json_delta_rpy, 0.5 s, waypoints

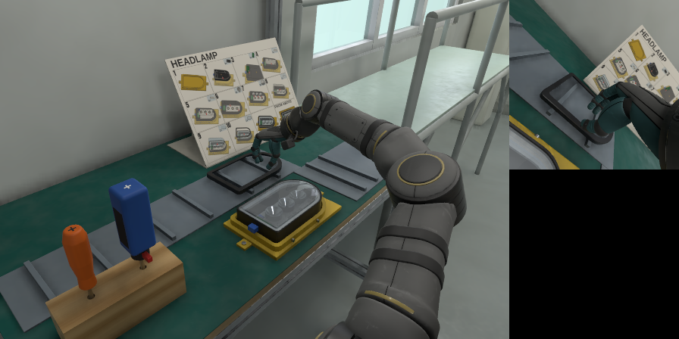R 516 -376 63, 15 3 -99, 99 0 15, 21, tips 13 23 104, 18 56 105, 4 56 105. Base. Camera -2 215 507, 59 -63 -51, -73 -68 1

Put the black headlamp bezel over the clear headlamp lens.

{"arm": {"position": {"x": 3.4, "y": -0.7, "z": -26.8}, "rotation": {"roll": -0.1, "pitch": -0.1, "yaw": 0.0}, "grip": 0.27, "thumb": {"thumb_x": 0.1, "thumb_y": -0.5, "thumb_z": 0.0}, "index": {"index_x": 0.0, "index_y": 0.4, "index_z": 0.1}, "middle": {"middle_x": 0.0, "middle_y": 0.3, "middle_z": 0.1}}}
